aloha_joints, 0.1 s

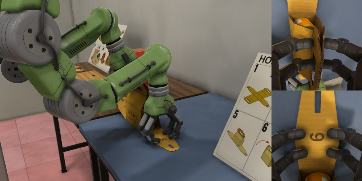R joints -17 -25 42 85 135 126 -23, 386 -104 0, 1 0 -100, -100 9 -1, 30, tips 18 -23 131, 18 23 131, -18 23 131, -18 -23 131. L joints -23 -38 55 102 40 -122 -121, 406 68 127, 33 -11 -94, 94 -7 34, 9, tips 19 14 131, 18 -12 129, -18 -9 129, -18 10 129. Torso joints 722. Base. Camera -110 -845 439, 47 83 -29, 86 -51 -8
[-0.400, -0.668, 0.960, 1.786, 0.705, -2.131, -2.104, 0.08, 0.019, 0.014, 0.131, 0.018, -0.012, 0.129, -0.018, -0.009, 0.129, -0.018, 0.010, 0.129, -0.295, -0.437, 0.731, 1.479, 2.360, 2.208, -0.394, 0.24, 0.018, -0.023, 0.131, 0.018, 0.023, 0.131, -0.018, 0.023, 0.131, -0.018, -0.023, 0.131, 0.722, 0.000, 0.000, 0.000]

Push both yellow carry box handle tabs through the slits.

[-0.385, -0.626, 1.058, 1.641, 0.832, -2.301, -2.041, 0.00, 0.019, -0.001, 0.122, 0.018, 0.007, 0.117, -0.018, 0.008, 0.118, -0.018, -0.008, 0.118, -0.294, -0.436, 0.721, 1.478, 2.368, 2.193, -0.387, 0.25, 0.018, -0.023, 0.131, 0.018, 0.024, 0.133, -0.018, 0.025, 0.132, -0.018, -0.023, 0.131, 0.721, 0.000, 0.000, 0.000]
